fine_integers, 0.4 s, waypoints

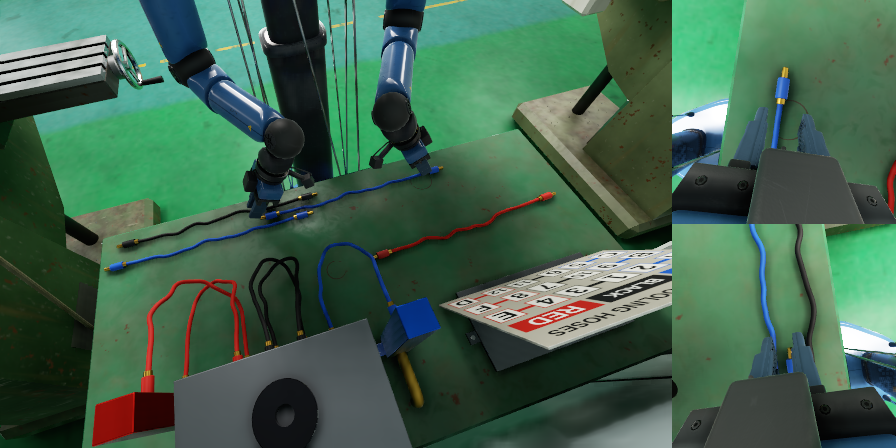R 283 -214 61, 0 -50 -87, -100 -1 0, 20. L 280 228 59, 0 49 -87, 100 -1 0, 36. Base. Camera 724 -118 667, -48 11 -87, 29 96 -4
28263,-21399,6052,19397,-19128,5147,2043,27984,22821,5895,-19402,-19226,-5127,3642,0,0,0

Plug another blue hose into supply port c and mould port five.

28250,-21666,5974,19418,-19147,5116,2043,27984,22534,5986,-19382,-19207,-5162,3642,27,4251,28
